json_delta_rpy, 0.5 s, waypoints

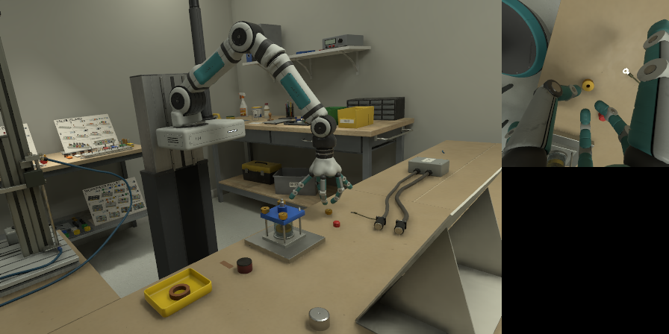R 608 132 61, 1 0 -100, 84 -54 1, 33, tips 0 -25 147, 113 -37 129, 14 20 146, -14 19 146, -112 -36 129. Camera 1165 -801 465, -68 70 -25, 73 68 -8

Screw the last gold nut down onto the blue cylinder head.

{"arm": {"position": {"x": 1.4, "y": 9.2, "z": -10.1}, "rotation": {"roll": -0.2, "pitch": 0.4, "yaw": 5.8}, "thumb": {"thumb_x": 0.0, "thumb_y": -0.1, "thumb_z": 0.0}, "index": {"index_x": 0.2, "index_y": 0.3, "index_z": -0.4}, "middle": {"middle_x": -0.3, "middle_y": 0.2, "middle_z": 0.0}, "ring": {"ring_x": 0.5, "ring_y": 0.0, "ring_z": 0.0}, "little": {"little_x": -0.1, "little_y": 0.0, "little_z": -0.1}}}
